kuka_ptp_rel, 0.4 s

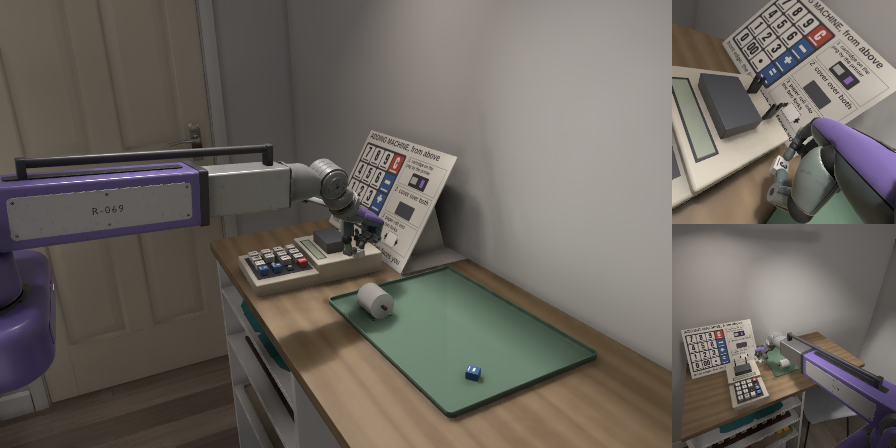R joints -7 85 139 12 -49 -21, 759 136 74, 0 -1 -100, 92 40 0, 0, tips 18 32 105, 19 61 105, 7 32 71, -8 28 65, -17 31 57. Torso joints 695. Base. Camera 235 -856 558, 40 85 -34, 90 -44 -4

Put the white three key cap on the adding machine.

PTP_REL {A1 -1.93, A2 -0.31, A3 -25.8, A4 16.76, A5 -13.05, A6 -31.08}
SET_middle({middle_x 0.1, middle_y 0.9, middle_z -1.5})
SET_ring({ring_x 0.1, ring_y 0.9, ring_z -1.2})
